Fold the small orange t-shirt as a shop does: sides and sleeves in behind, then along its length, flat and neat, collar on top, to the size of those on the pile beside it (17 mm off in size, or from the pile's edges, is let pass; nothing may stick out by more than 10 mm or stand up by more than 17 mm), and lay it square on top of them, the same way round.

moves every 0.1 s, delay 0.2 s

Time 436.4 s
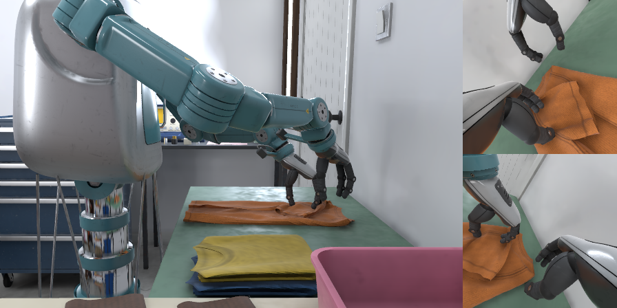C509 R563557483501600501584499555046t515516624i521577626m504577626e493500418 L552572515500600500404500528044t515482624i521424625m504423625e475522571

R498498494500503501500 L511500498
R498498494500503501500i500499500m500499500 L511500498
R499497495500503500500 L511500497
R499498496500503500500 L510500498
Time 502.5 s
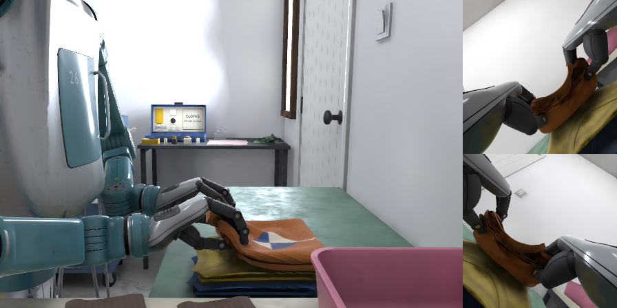C509 R503557402580557518556418512002t517543622i522561626m504559625e433523325 L499558436582556489445583507002t515458622i519441625m504440625e425533511

hold
R500500499
R501500499i497473488 B500501499
R502500499 L501500499 B499503497
R503500499 L502500498500499500500 B498504496
R503500498500499500500 L502500498 B498506494
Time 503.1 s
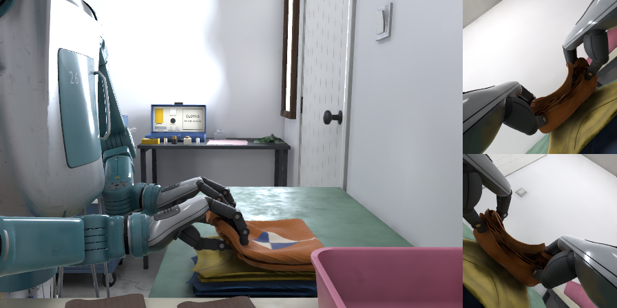C509 R504557402580557517556418512002t518543622i523560626m504559625e432523325 L499558436582556488445583508002t515458622i519441625m504440625e425533511

R504500497 L502500498500499500500 B498507493
R505500498500498500500 L503500498500498500500 B497508492
R506500498500498500500 L504500497500498500500 B497509491
R506500497500498500500 L504500496500498500500 B497510490
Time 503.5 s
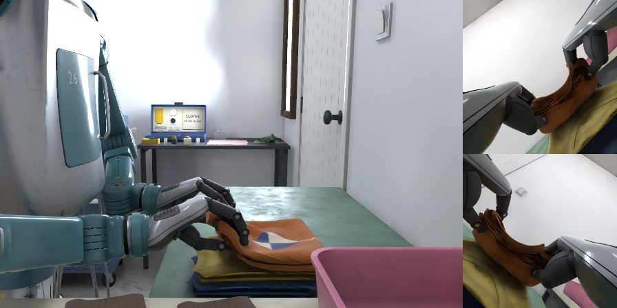C509 R503557402580557517556418512002t518542622i523560626m504559625e430522326 L499558436582556488445583508002t515458622i519441625m504440625e426533512

R507500496500498500500 L504500496500498500500 B496511489
R508499496500497500500 L504500496500498500500 B496512488
R507499496500497500500 L504500495500497500500 B495513487
R508500496500498500500 L506500495500497500500 B495514486
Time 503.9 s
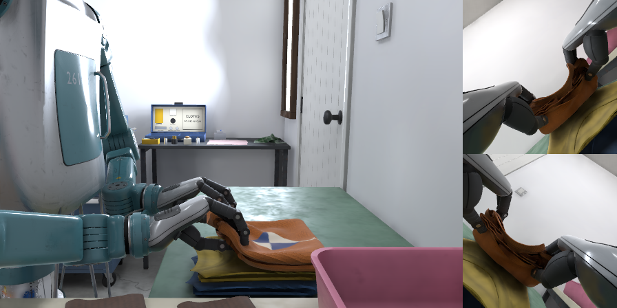C509 R504557401580557517556418512002t518542622i523560626m504559625e426520328 L499558436582556488445583508002t515458622i519441625m504440625e428534512

R509500495500497500500 L506500495500497500500 B495514485
R510500495500497500500 L506499495499497500500 B495514485
R510500495500497500500 L505500495500497501500 B495515485
R509500495500497500500 L505500495500497500500 B495515485
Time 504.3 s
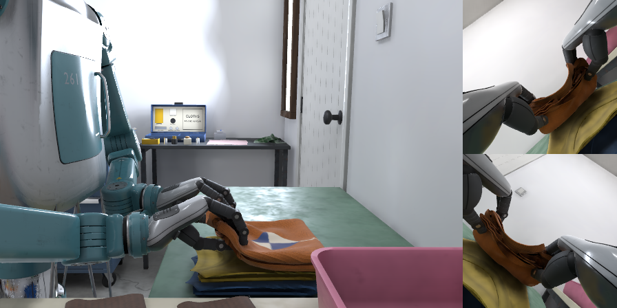C509 R503557401580557517556418512002t518542622i523560626m504559625e421518332 L499558435582556488445583508002t515458622i519441625m504440625e429535512

R509500496500497500500 L506500495500497500500 B495515484
R509500495500497500500 L506500494500497500500 B495515484
R509500495500497500500 L505500495500497500500 B495515485
R509500495500497500500 L505500495500497500500 B495515485
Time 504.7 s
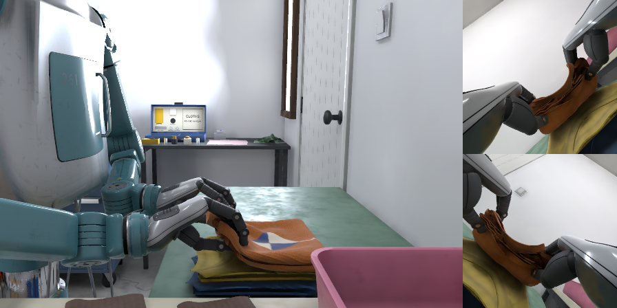C509 R503557401580557516556418512002t518542622i523560626m504559625e416516336 L499558435582556488445583508002t515458622i519441625m504440625e431535513

R509500495500497500500 L506500495500497500500 B495515485
R509500495500497500500 L506500495500497500500 B495514486
R508500496500498500500 L505500495 B496513487
R508500496500498500500 L504499495500498500500 B496512488
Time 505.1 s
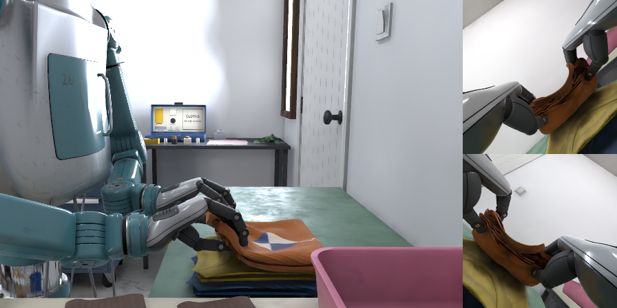C509 R503557401580557517556418512002t518542622i523560626m504559625e411514341 L499558435582556488445583508002t515458622i519441625m504440625e433535513

R507500496500498500500 L504500496500498501500 B496511488
R506500496500498500500 L504500496500498501500 B496511489
R505500497500498500500 L504500497500498500500 B497510490
R505499498500498500500 L503500498500498500500 B497508492
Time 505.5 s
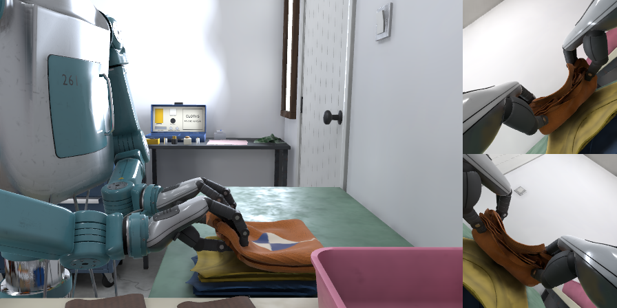C509 R503557400580557516556418511002t518542622i523560626m504559625e407513345 L499558434582556487445583508002t515458622i519441625m504440625e434535513

R505500498 L502500497 B498507493
R503500497500499500500 L502500497500499500500 B498506494
R503500498 B498504495
R502500499 L501500499500499500500 B499503497
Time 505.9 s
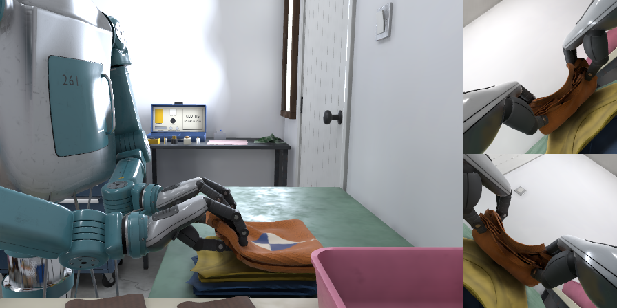C509 R503557400580558516556418511002t518542622i523560626m504559625e405513348 L499558434582556487445583509002t515458622i519441625m504440625e435535514

hold
R501500500
hold
hold
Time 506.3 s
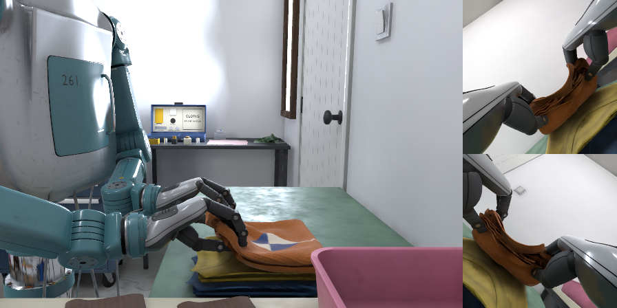C509 R503557400580558516556418511002t518542622i523560626m504559625e405513348 L499558434582556487445583508002t515458622i519441625m504440625e435535513

hold
R500501500
R499502500 L499501501
R498503501500500499500 L497502501500499499500
R497504502 L496503502
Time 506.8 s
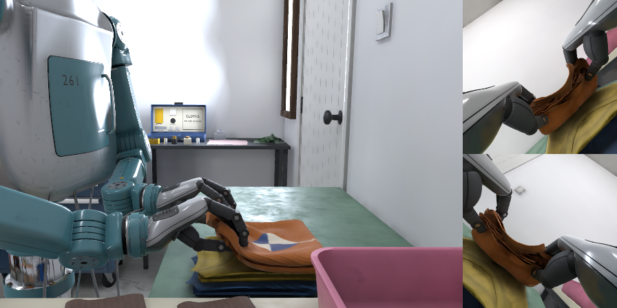C509 R503557400580558516556418511002t518542622i523560626m504559625e405513348 L499558434582556488445583508002t515458622i519441625m504440625e435535513

R497504501501499498500 L497504502500499498500
R497504501 L497504502
R498505501500500499500 L497503501499499499500
R498505501500500499500 L498504501499499499500
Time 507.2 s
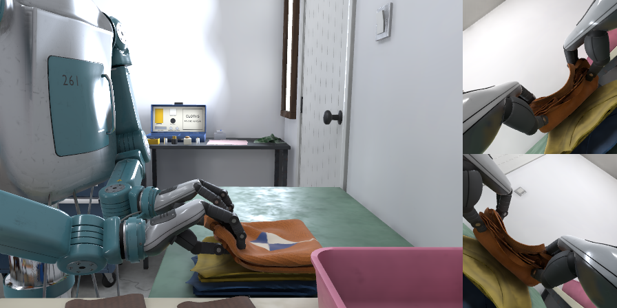C509 R502559401581556517555417511002t518542622i523560626m504559625e405514349 L498559435583554489447584508002t515458622i519441625m504440625e434535513

R498505500500500498500 L498504501500499498500
R498505500 L498504500
R498505500501499499500 L498504500500500499500
R498505500501499499500 L498504500500500499500
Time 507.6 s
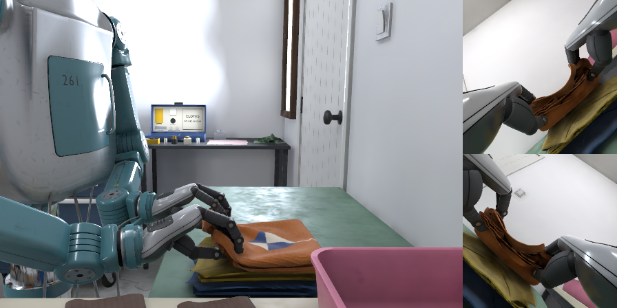C509 R501561401583554517553416511002t518543622i523560626m504559625e405515351 L497561436585552489448585506002t515458622i519441625m504440625e433535512

R499504500500500499500 L499504500500500499500
R499504501500500499500 L499504500500500499500
R499503501500500499500 L499503500500499499500
R499503500500500499500 L499502500
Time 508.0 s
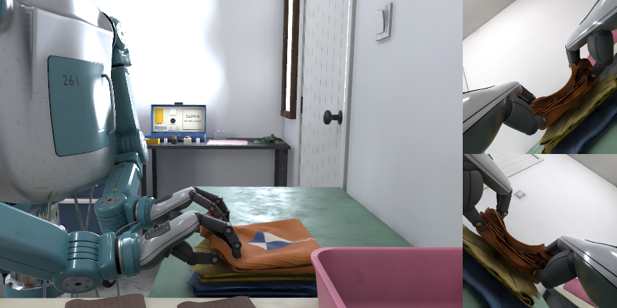C509 R501563401583553518551415511002t518543622i523560626m504559625e405516352 L496563436585551489449586507002t515458622i519441625m504440625e433535511

hold
hold
hold
hold
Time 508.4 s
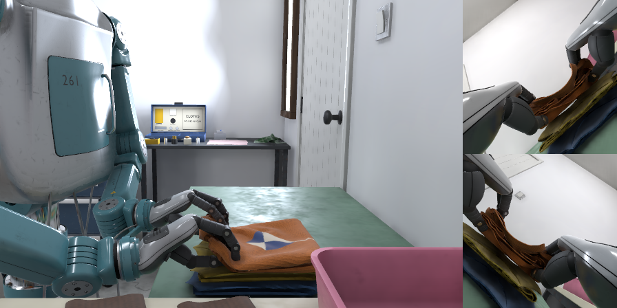C509 R500563401584552518550414511002t518543622i523560626m504559625e406516352 L496563436586550490450586506002t515458622i519441625m504440625e433535510

hold
Rt502525487i497476489m501488494 Lt504474487i501522490m500511495
R501499500t499511496i497486495m501494497 L501499500t502488495i501512495m500506498
R501498500t498496501i500497498m500500499 Lt501503501i502502499m500501500
R502498500500500501500t499491502i502500499m500502500 L501498500t500508502i503498500m501499500
R502498500t498488502i501502499m500504500 L501498500500501500500t500511502i502496500m501497500
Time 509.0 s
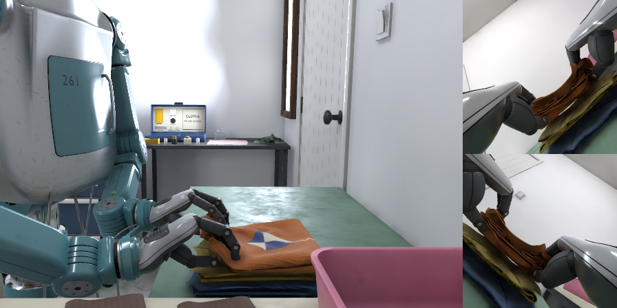C509 R500563401584552518551414511006t516539623i521560626m504559625e406516352 L496563436586550490450586506006t516461623i520441625m504440625e433535510

R502498500t499491501 L502498500i501497500m500498500
R501499500t499489501i501504500m500504500 L502499500500500501500t500511500i500496500m500496500
R501499500500500501500t499490501i500503500 L501499500i500498500m500498500
R501498500500500502500t499489501i500504500m500503500 L500498500500500501500t499511500i500497500m500496500
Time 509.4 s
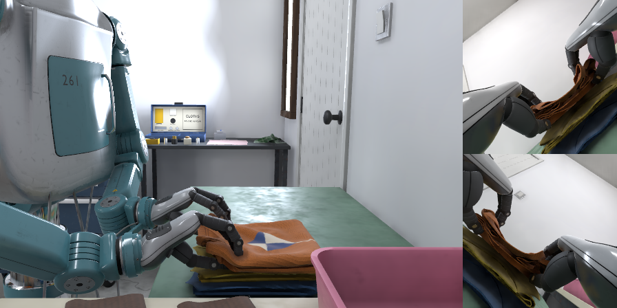C509 R501562402583552518551415511017t515531624i521563625m504563625e406516352 L497562436585551489450586506017t516469624i521437625m504437625e433535511

R500498500499500502500t500490500m500503500 L500498500500501502500t499510501i500497500
R498499500499500502500t500489500i500504500m500504500 L498498500500501502500t499510501i500496500m500496500
R496499500499500502500t500490500 L496499500500501502500t500510500i500496500m500496500
R494499499500500503500t500490500i500504500m500504500 L494499501501501503500t500510500i500496500m500496500
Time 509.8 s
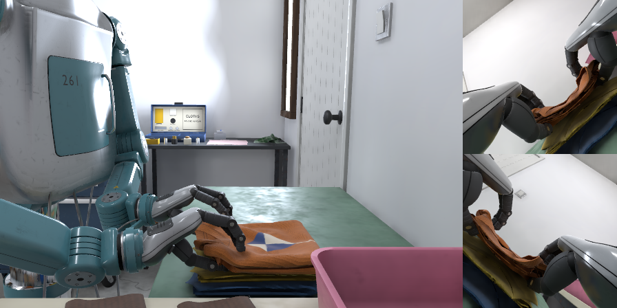C509 R501561402582555517553416511028t515524624i521567625m504567625e405515350 L496561436584553489448585507028t515476624i521433625m504433625e433535512

R493499499500500503500t500490500i500504500m500504500 L494499501t500509500i500496500m500497500
R493499500499500502500t500491500i500504500m500504500 L493499501500500502500t500509500i500497500m500497500
R492499500499500502500t500491501i500503500m500503500 L493499500500500503500t500509500i500497500m500497500
R492499499500499503500 L493499500501501503500t500508501
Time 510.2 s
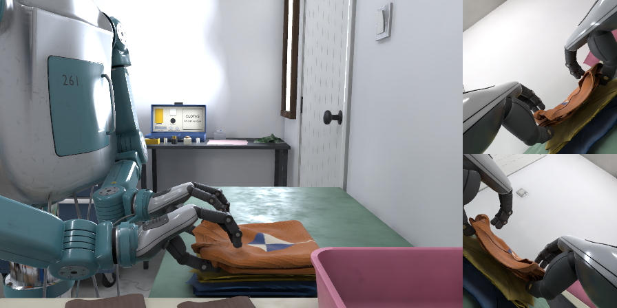C509 R498560401580558517557418512040t515518623i521573625m504573625e403513349 L493560436582556488444583507039t515482623i521428625m504428625e432536514

R492500499500499504500i500502500m500502500 L493499500501501503500i500498500m500498500
R492500499499500504500 L492500501501500504500
R491500500499500504500i500502500m500502500 L492500501500500504500t500506500i500498500m500498500
R490500500499500504500 L492499501500501504500t500505500
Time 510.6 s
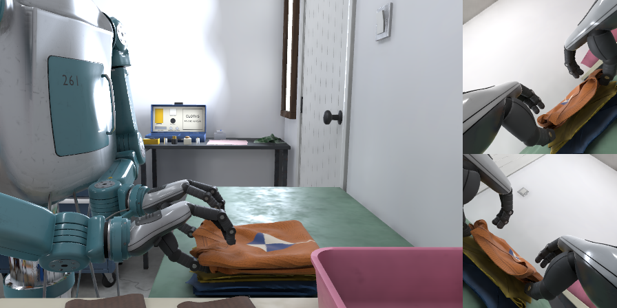C509 R495560401577562517560421513045t515515624i521575625m504575625e401511346 L491560436579560488441580509044t515485624i521425625m504425625e430536515

R490499500499500504500t500495500i500502500m500502500 L492499501501501503500t500506500i500498500m500498500
R490499499499500503500 L491499501501500503500
R489499499499500503500i500502500 L490498500500500504500t500498500i500498500m500498500
R491498499t500501500m500501500 L492498500500500503500t500495500m500499500
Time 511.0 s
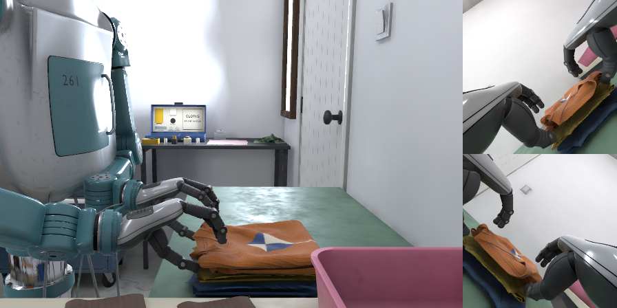C509 R490559401573566516565425514051t515511624i521577625m504577625e398509344 L486559436575565488436576510051t515490624i522423625m504423625e427537517

R494499499500500502500t500504500 L495499500t500495500
Rt500505500 L498500500500500501500
hold
Lt500499500
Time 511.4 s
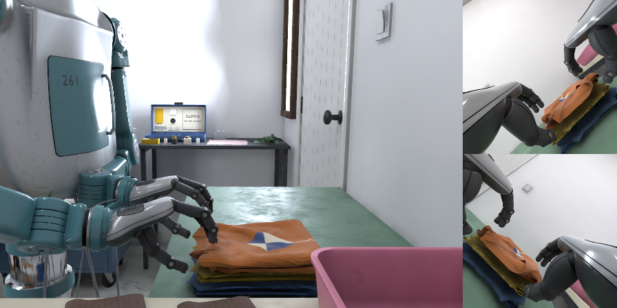C509 R488559401571568516567427514048t515515624i521578625m504578625e396507343 L484559436574567488434575510048t515485624i522422625m504422625e426537518

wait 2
Lt516492501i500489500m500495501
Lt541473494i502467495m500483502
Lt551451478i504447481m500450495
Lt535437461i504454477m500435479
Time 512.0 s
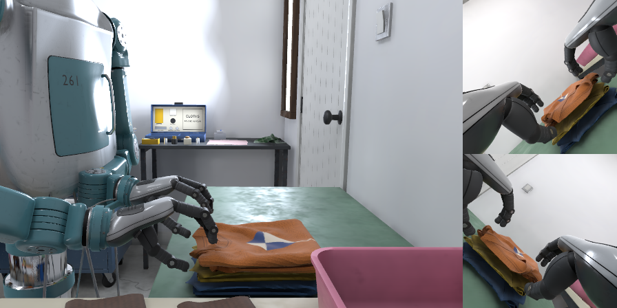C509 R488559401571568516567427514048t515515624i521578625m504578625e396507343 L484559436574567488434575510049t535476625i522408625m504415627e426537518

Lt497435455m500450476
Lt485457469i501490492
Lt487481486i501492492m501491491
Lt493495497
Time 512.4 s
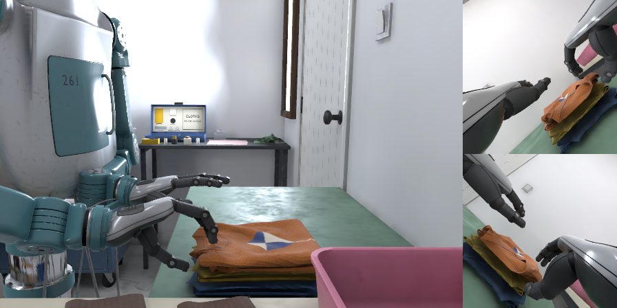C509 R488559401571568516567427514048t515515624i521578625m504578625e396507343 L484559436574567488434575510028t559398575i526361602m504350605e426537518

Lm500498498
Rt516506501i500511500m500505501
Rt541528493i501528497m500520502
Rt552550477i504550484m500544497
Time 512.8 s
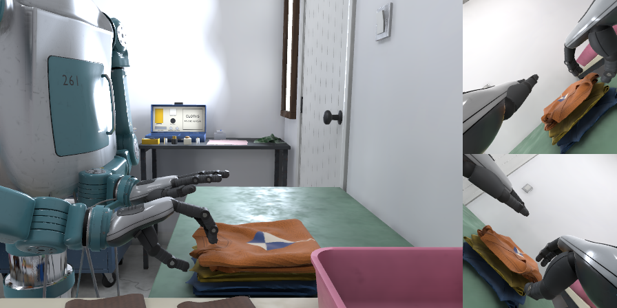C509 R488559401571568516567427514049t525519625i522585625m504581626e396507343 L484559436574567488434575510029t555396574i527356596m504347602e426537518

Rt535565461i504547477m500558484
Rt497565455i503529482m501547480
Rt484542470i502512490m501525484
Rt487517488i501508491m500510491
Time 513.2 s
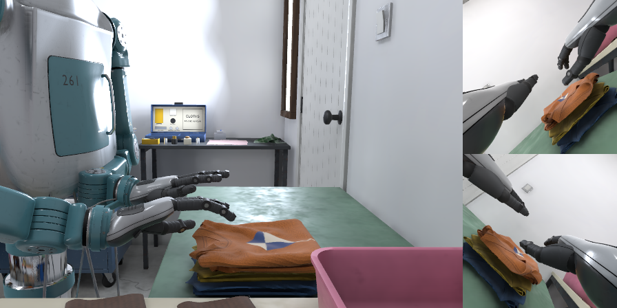C509 R488559401571568516567427514037t572585587i525635605m504640614e396507343 L484559436574567488434575510029t555396574i527356596m504347602e426537518

Rt493504499m500507493
Rt497501500
R499501500i500502499m500503497 L499502500
R497503500500500501500 L498504500501500501500
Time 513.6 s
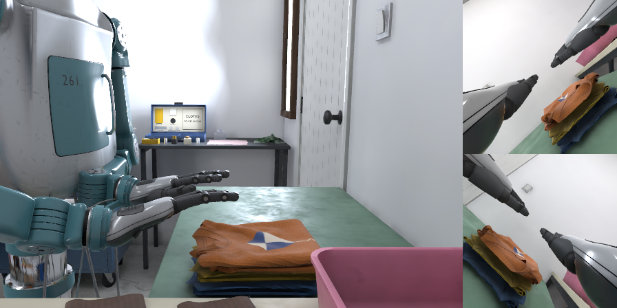C509 R488559401571568516567427514029t556604575i527643597m504653603e396507343 L484559436574567488434575510029t555396574i527356596m504347602e426537518

R495507499499501502500 L496507500501499502500
R494510499499501503500 L495510500500498503500
R493512499499501504500 L494513501500498503500
R492514499499501504500 L494514501501498504500
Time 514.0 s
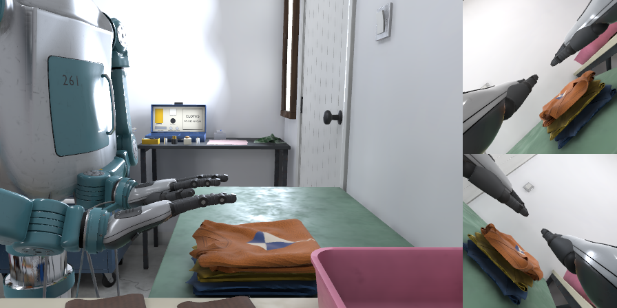C509 R486563400569571514569429514030t556604574i527644597m504653602e396508343 L483563436572569490432572509029t555396574i527356596m504347602e424537517

R491514499499501504500 L493514500501498504500
R491513499499501504500 L493514500500498504500
R492512499499501505500 L494514500500498504500
R494512499499501505500 L495513500501498504500
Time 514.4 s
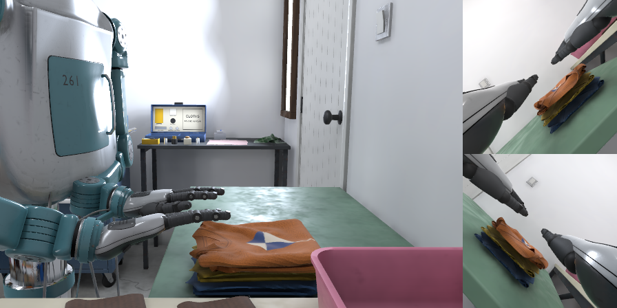C509 R482569400565575512574434514030t556604574i527644597m504653602e394508344 L480569437568573492427568508029t555396574i527356596m504347602e422537515

R495511499499500505500 L495511500501498504500
R495511499499501504500 L495511500501497504500
R497511499499501503500 L497511501501498504500e502499495
R499512499500500502500 L498512501500499502500e507499497
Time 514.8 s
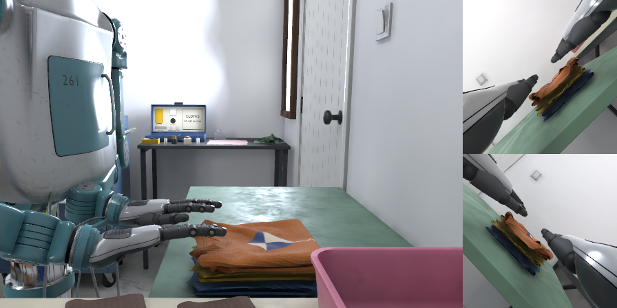C509 R479574399560579510578439514030t556604574i527644597m504653602e394509344 L477575437564577496423564506029t555396574i527356596m504347602e420537512

R500511499 L499511501500499501500e507500497
R499511499500500501500 L499511501500499501500e506500497
R499510500 L499509500e506499497
R500508500500500501500 L499508500500500501500e505499498
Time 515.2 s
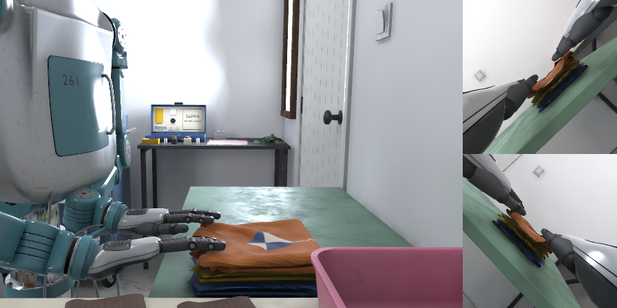C509 R479579399559580510579440514030t556604574i527644597m504653602e394511346 L477579437562578497422562505029t555396574i527356596m504347602e422537511

R500506499 L500506501e505499498
R500504499 L500504501500499501500e506499498
R500502500 L500503501e505500499
hold
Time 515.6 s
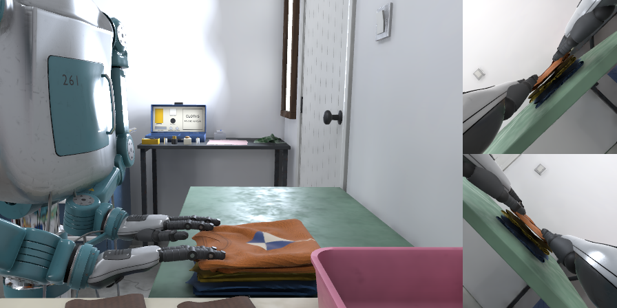C509 R479581399558581510579441514030t556604574i527644597m504653602e395512347 L477582438562579497422562504029t555396574i527356596m504347602e425536510

hold
hold
R500501500 L501501500
R500502500 L501502500
R500503500 L501503499
